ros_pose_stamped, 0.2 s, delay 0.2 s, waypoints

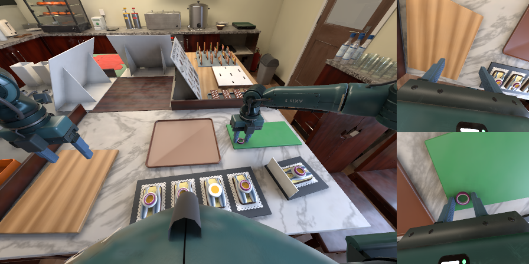R 496 -214 24, 0 0 -100, 2 -100 0, 39. L 358 330 149, 1 -1 -100, 7 -100 1, 80. Base. Camera 110 -5 467, 70 -5 -71, -7 -100 0
right_pose: {position: {x: 0.4960, y: -0.2135, z: 0.0235}, orientation: {x: 1.000, y: 0.008, z: -0.001, w: 0.001}}
right_gripper: {position: 0.0385}
left_pose: {position: {x: 0.3579, y: 0.3302, z: 0.1494}, orientation: {x: 0.999, y: 0.035, z: 0.006, w: 0.005}}
left_gripper: {position: 0.0804}
base: {forward: 0.0000, left: 0.0000, turn_left: 0.000}

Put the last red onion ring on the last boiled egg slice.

right_pose: {position: {x: 0.4960, y: -0.2139, z: 0.0284}, orientation: {x: 1.000, y: 0.008, z: -0.001, w: 0.003}}
right_gripper: {position: 0.0266}
left_pose: {position: {x: 0.3579, y: 0.3303, z: 0.1491}, orientation: {x: 0.999, y: 0.038, z: 0.006, w: 0.005}}
base: {forward: -0.0002, left: 0.0001, turn_left: 0.000}
